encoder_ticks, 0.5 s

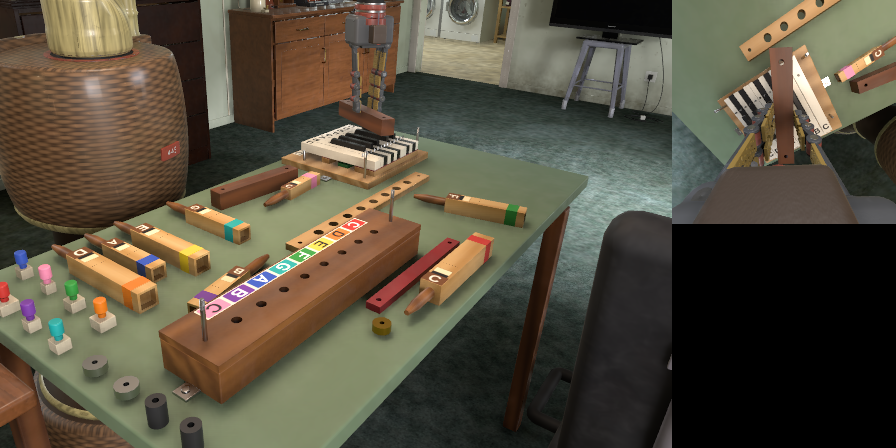R joints -26 18 40 85 -4 37 73, 547 242 150, 2 -4 -100, -69 -73 1, 30. Torso joints 265. Base. Camera 925 -950 468, -31 84 -44, 93 36 3
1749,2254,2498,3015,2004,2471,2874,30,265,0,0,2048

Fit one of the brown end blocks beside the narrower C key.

1644,2383,2441,2878,2004,2537,2688,21,265,0,0,2048
